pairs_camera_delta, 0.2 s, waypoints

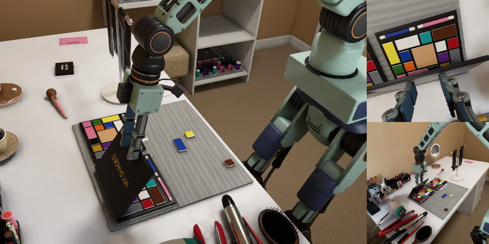R -129 56 858, -25 82 51, 43 57 -70, 40. Base. Camera 732, 5 -79 -61

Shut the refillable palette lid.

position x=+22 y=+12 z=+23 rotation rx=+2.2 ry=+2.3 rz=-2.9 | base forward=+0 left=+0 turn_left=+0.0
